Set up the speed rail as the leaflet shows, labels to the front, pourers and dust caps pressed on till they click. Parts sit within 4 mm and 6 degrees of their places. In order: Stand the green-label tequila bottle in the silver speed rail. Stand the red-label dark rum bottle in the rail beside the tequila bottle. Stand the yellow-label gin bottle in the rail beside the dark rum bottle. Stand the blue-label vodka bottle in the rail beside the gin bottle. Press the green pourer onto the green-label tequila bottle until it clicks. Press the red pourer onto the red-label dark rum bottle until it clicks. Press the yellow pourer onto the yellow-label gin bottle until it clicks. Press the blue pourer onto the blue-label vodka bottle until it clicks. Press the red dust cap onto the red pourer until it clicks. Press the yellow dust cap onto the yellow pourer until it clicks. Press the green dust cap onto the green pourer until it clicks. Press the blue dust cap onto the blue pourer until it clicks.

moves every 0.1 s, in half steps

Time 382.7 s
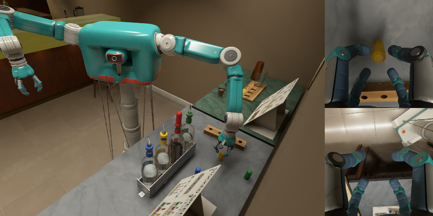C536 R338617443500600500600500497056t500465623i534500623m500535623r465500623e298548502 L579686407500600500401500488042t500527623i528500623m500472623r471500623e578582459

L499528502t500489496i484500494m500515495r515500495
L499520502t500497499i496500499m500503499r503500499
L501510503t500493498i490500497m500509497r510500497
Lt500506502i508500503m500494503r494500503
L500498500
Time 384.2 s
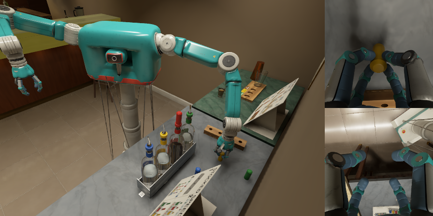C536 R338617443500600500600500497056t500465623i534500623m500535623r465500623e298548502 L579692407500600501401500488018t500515622i516500623m500483623r484500623e577587458

L499468502t500471478i461500465m500540465r540500464
L496442499t500473480i463500469m500538468r538500468
L491420495t500475482i465500472m500536471r536500470
L480398486t500475483i466500473m500535472r535500472
L464384476t500476483i466500474m500535473
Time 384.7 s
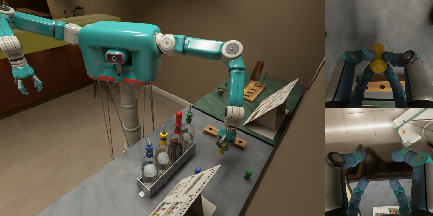C536 R338617443500600500600500497056t500465623i534500623m500535623r465500623e298548502 L575672405500600500401500488017t500514622i516500622m500484622r485500622e579575461

L450382469r535500473
L437386464
L427392460
L421396460t500476484i467500475m500534474r534500473
L418400463
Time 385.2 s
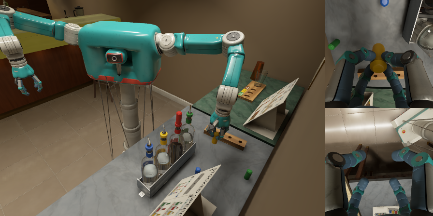C536 R338617443500600500600500497056t500465623i534500623m500535623r465500623e298548502 L557642395501600500401501488017t500514622i516500622m500484622r485500622e578564460

L414400466r534500474
L412400472t500477484
L410400478e477486459
L406404483e472488454
L400408487
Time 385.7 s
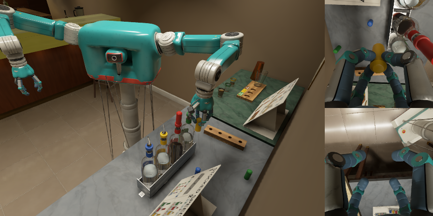C536 R338617443500600500600500497056t500465623i534500623m500535623r465500623e298547502 L532616389501600500401501488017t500515622i516500622m500484622r485500623e572561451

L393420490
L386432490
L388454491
L397474490
L422490493
